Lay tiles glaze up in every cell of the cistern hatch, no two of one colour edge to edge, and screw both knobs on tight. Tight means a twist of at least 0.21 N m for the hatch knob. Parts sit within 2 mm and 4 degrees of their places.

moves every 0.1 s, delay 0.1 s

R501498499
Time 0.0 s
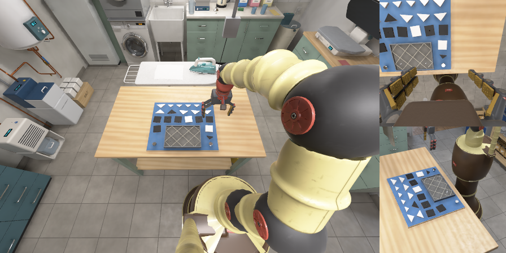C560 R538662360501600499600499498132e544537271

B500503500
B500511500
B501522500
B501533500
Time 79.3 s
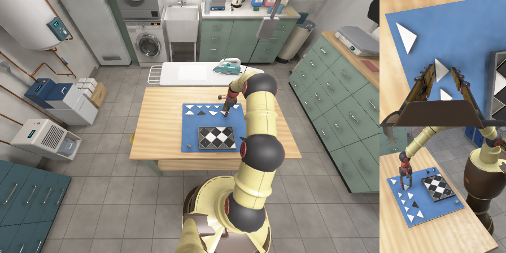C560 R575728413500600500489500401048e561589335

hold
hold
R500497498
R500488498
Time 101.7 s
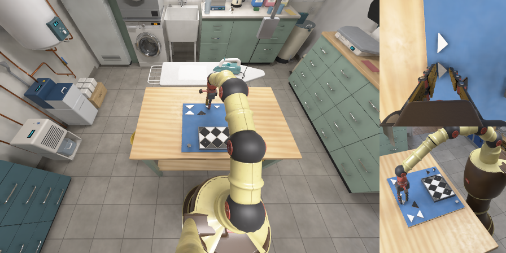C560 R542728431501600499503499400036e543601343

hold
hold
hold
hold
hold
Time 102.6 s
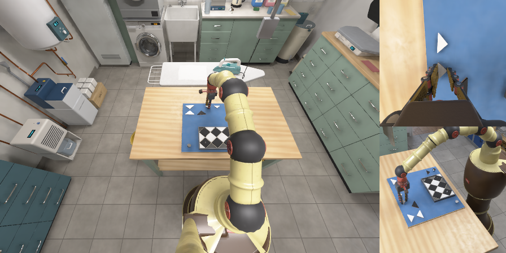C560 R542728431500600499503499400026e543600342

R500474496500495500500
R498471492500486500500
R495477485500471500500
R493486476500456500500
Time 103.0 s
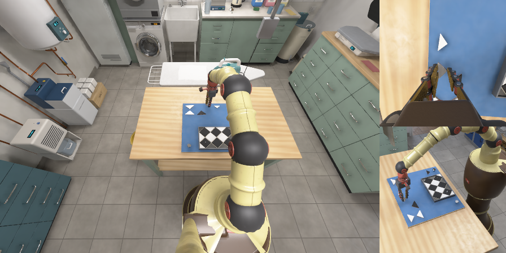C560 R540718429500600500524500403026e543592339

R491494471500446499500
R491497470500443500500
R491498470500443500500
R491498470500443500500
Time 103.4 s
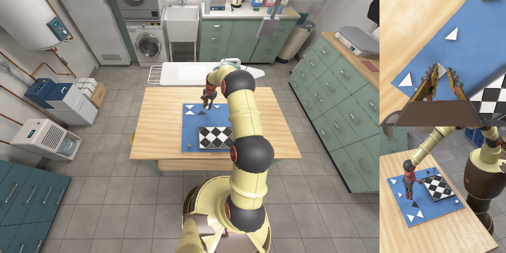C560 R536717417500600501586500449026e541583332

R491498471500442500500
R491498470499442500500
R491499470499442500500
R491499470500443500500
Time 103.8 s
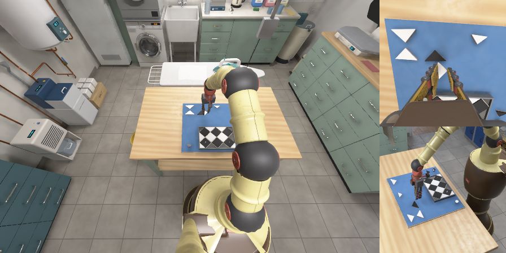C560 R532717405500600500596500529026e539577326

R491498470500443500500
R491498470500442499500
R491498470500442499500
R490499470499442500500
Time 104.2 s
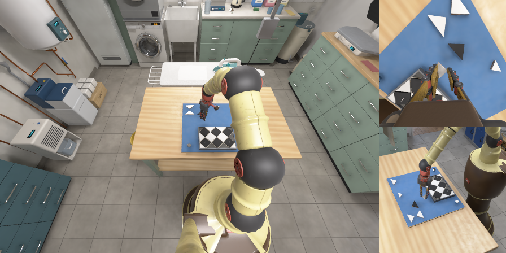C560 R527717393500600501543499590026e536571320

R490499470499443500500
R491500470499443500500
R492502472500446500500
R493504475500451500500
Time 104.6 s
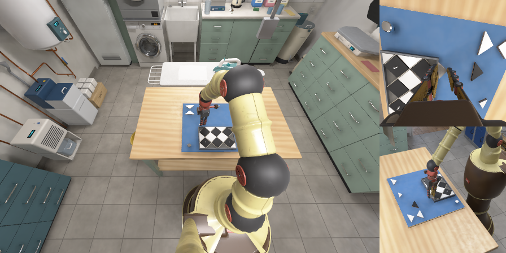C560 R523718382500600500465500594026e534567315

R494506480500462500500
R496506487499476500500
R499504493499487500500
R501502497
